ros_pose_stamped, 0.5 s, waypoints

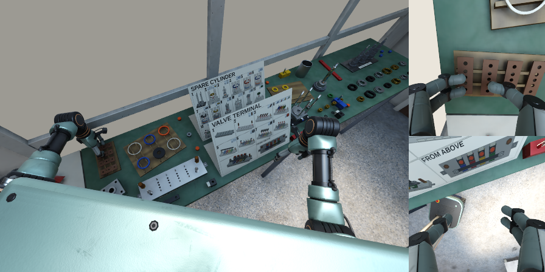R 458 -300 123, 0 0 -100, 35 -94 0, 88, tips 0 -53 146, 12 52 147, -12 52 147. L 392 583 32, -3 -2 -100, -80 -60 3, 35, tips 0 26 130, 12 -25 131, -12 -25 130. Base. Camera 119 13 788, 50 8 -86, 17 -99 0
right_pose: {position: {x: 0.4583, y: -0.3000, z: 0.1232}, orientation: {x: 0.984, y: 0.180, z: 0.000, w: 0.001}}
right_gripper: {position: 0.0880}
right_thumb: {thumb_x: 0.0000, thumb_y: -0.0534, thumb_z: 0.1458}
right_index: {index_x: 0.0115, index_y: 0.0516, index_z: 0.1467}
right_middle: {middle_x: -0.0115, middle_y: 0.0517, middle_z: 0.1469}
left_pose: {position: {x: 0.3920, y: 0.5825, z: 0.0318}, orientation: {x: 0.896, y: -0.444, z: -0.009, w: 0.015}}
left_gripper: {position: 0.0347}
left_thumb: {thumb_x: 0.0000, thumb_y: 0.0264, thumb_z: 0.1296}
left_index: {index_x: 0.0115, index_y: -0.0255, index_z: 0.1308}
left_middle: {middle_x: -0.0115, middle_y: -0.0254, middle_z: 0.1305}
base: {forward: 0.0000, left: 0.0000, turn_left: 0.000}

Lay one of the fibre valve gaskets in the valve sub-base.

right_pose: {position: {x: 0.4584, y: -0.3001, z: 0.1231}, orientation: {x: 0.984, y: 0.180, z: 0.000, w: 0.001}}
right_gripper: {position: 0.0882}
right_thumb: {thumb_x: 0.0000, thumb_y: -0.0536, thumb_z: 0.1457}
right_index: {index_x: 0.0115, index_y: 0.0514, index_z: 0.1466}
right_middle: {middle_x: -0.0115, middle_y: 0.0515, middle_z: 0.1468}
left_pose: {position: {x: 0.3919, y: 0.5791, z: 0.0192}, orientation: {x: 0.894, y: -0.448, z: -0.013, w: 0.025}}
left_gripper: {position: 0.0348}
left_thumb: {thumb_x: 0.0000, thumb_y: 0.0263, thumb_z: 0.1297}
left_index: {index_x: 0.0115, index_y: -0.0257, index_z: 0.1309}
left_middle: {middle_x: -0.0115, middle_y: -0.0259, middle_z: 0.1312}
base: {forward: 0.0000, left: -0.0001, turn_left: 0.000}
